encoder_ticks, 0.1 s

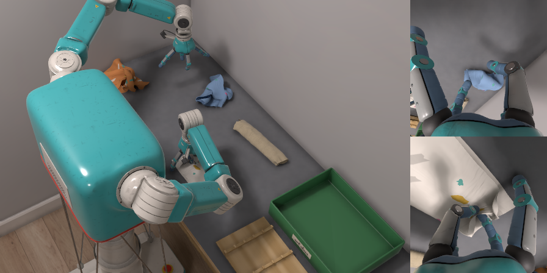R joints 51 6 -63 89 -132 98 171, 345 37 12, 0 3 -100, 0 100 3, 0, tips 0 -7 121, 76 0 122, 0 5 120, -76 0 122. L joints 91 65 -103 83 -73 67 107, 528 362 150, 1 -1 -100, 24 97 0, 44, tips 0 29 123, 96 0 108, 0 -28 123, -95 0 110. Torso joints 434. Base. Camera -270 -937 1484, 37 53 -76, 83 -55 2
2632,2112,1327,3065,545,3167,3994,0,0,-7,121,76,0,122,0,5,120,-76,0,122,3088,2786,879,2992,1213,2809,3268,44,0,29,123,96,0,108,0,-28,123,-95,0,110,434,0,0,2048

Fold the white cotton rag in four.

2636,2115,1331,3072,550,3176,3997,0,0,4,113,76,0,122,0,-12,108,-76,0,122,3088,2786,879,2992,1213,2809,3268,44,0,29,123,97,0,109,0,-29,123,-97,0,108,434,0,0,2048
